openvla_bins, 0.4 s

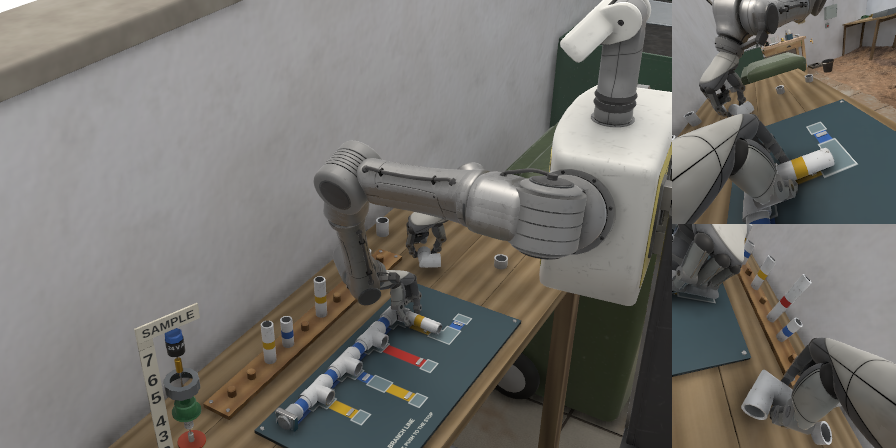R 219 72 2153, 3 77 64, -100 2 3, 16, tips 15 27 134, 17 71 135, 7 47 75, -11 44 66. L 174 210 1961, 32 89 33, -53 46 -71, 12, tips 15 -29 134, 17 -67 135, 7 -48 70, -11 -46 63. Base. Camera 1245, -4 -85 -52

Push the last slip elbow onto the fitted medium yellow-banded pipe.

150 130 85 126 98 108 4 128 128 128 128 128 128 128 128 126 128 129 124 128 128 128 128 128 128 0 128 128 128 128 128 128 128 128 128 128 128 128 128 128 128
